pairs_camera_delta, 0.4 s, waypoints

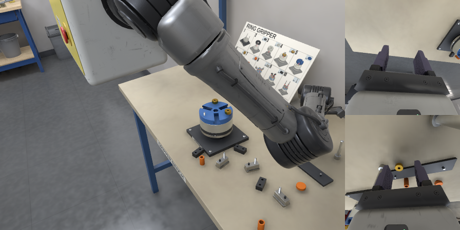R 439 89 919, 12 81 58, 37 50 -78, 53. L 17 -272 1195, 12 81 58, 41 49 -77, 60. Base. Camera 698, -11 -81 -58

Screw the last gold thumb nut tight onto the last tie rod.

R: position x=+2 y=+24 z=+20 rotation rx=-0.6 ry=-3.6 rz=-2.3 | L: position x=+0 y=+0 z=+0 | base forward=+0 left=+0 turn_left=+0.0
